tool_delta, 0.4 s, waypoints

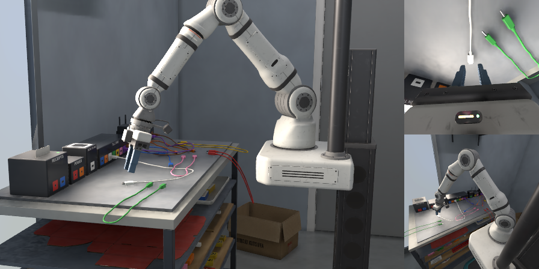R -223 369 1531, -26 96 -12, 43 1 -90, 29. Base. Camera 434, 0 17 99, 100 0 0

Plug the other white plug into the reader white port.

R516498539502500509500 B500500500
